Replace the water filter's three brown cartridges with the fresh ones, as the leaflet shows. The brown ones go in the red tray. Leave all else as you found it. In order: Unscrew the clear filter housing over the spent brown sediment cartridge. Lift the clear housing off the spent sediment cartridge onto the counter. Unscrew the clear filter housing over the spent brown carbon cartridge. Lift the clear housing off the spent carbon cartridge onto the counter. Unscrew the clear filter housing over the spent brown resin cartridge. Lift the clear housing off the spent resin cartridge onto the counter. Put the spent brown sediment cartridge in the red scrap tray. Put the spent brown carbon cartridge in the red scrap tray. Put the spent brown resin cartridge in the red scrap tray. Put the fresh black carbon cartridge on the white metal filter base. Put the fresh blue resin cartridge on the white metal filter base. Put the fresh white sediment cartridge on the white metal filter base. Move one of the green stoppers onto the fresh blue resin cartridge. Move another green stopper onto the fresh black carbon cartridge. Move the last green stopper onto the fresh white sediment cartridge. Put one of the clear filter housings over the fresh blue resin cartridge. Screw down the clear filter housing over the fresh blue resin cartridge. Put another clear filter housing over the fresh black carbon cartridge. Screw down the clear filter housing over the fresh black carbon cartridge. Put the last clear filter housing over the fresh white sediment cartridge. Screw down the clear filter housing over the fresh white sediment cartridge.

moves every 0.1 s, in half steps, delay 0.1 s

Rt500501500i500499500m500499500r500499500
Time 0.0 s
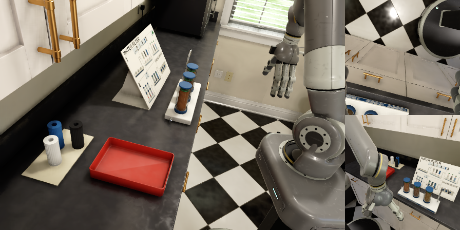C537 R626622490500600500504500400152t500408676i530590678m500590678r470590678e586506412

R491498499t500509500i500491500m500491500r500491500
R475498499t500512500i500488500m500488500r500488500
R452496500t500511499i500489499m500489499r500489499
R429492503500502500500t500508499i500490499m500490499r500490499
R413490503t500507500i500489500m500489500r500489500
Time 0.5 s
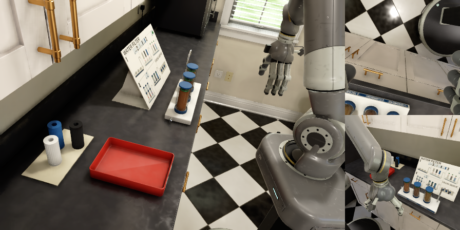C537 R618621490500600500504500400134t500420676i530577678m500577678r470577678e585506410

R405492501500502500500t500507500i500488500m500488500r500488500
R402492502500502500500t500507500i500488500m500488500r500488500
R402490502500502500500t500507500i500488500m500488500r500488500e477502480
R402490502499502502500t500508499i500488500m500488500r500488500
R402490502499502502500t500508499i500488500m500488500r500488500
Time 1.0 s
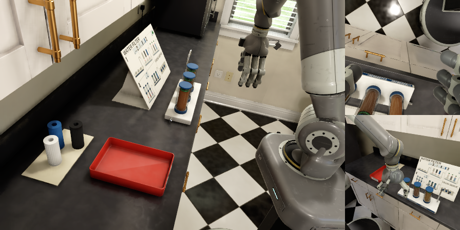C537 R592618491500600500501500400108t500429676i530560678m500560678r470560678e577506403

R400490502500502500500t500509499i500488500m500488500r500488500
R401492501500502500500t500510500i500495500m500495500r500495500
R402492502499502502500t500511500i500495500m500495500r500495500
R404490503499502502500t500511500i500496500m500496500r500496500
R407490502t500511500
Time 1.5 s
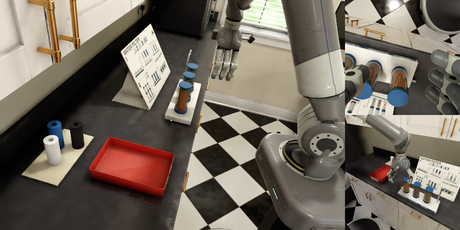C537 R564616491500600500499500400083t500442676i530548678m500548678r470548678e567509400

R409492501502502501500t500501500i500498500m500498500r500498500e450526490
R427494502t500507500i500495500m500495500r500495500e441534487
R449496501t500504500i500499500m500499500r500499500e457526491
R474496501499500502500t500508500i500497500m500497500r500497500e482512499
R495498501t500515498i500494499m500494499r500494499
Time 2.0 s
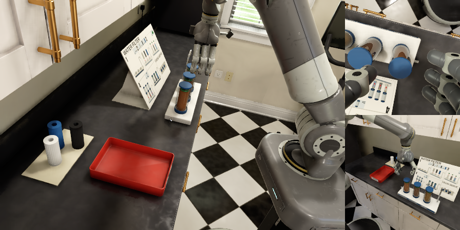C537 R544614491501600500498500400069t500451676i530543678m500543678r470543678e554516397

Rt500501500i500502500m500502500r500502500
hold
hold
R498502499
R493512500
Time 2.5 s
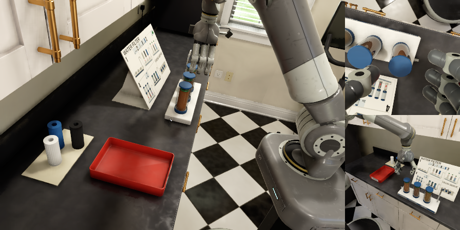C537 R544614492500600500498500400068t500454676i530545678m500545678r470545678e553517397

R483526502500498500500
R470544504500494500500
R462554506500494500500
R467548504502496501500
R477532503502498501500
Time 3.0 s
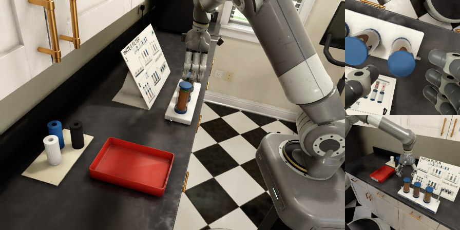C537 R537624493500600499501499400069t500453676i530545678m500545678r470545678e548522400

R491514499
R498504499
hold
hold
R498514499500504500500i500499500m500499500r500499500e485514498
R497530501500510500500e465532496
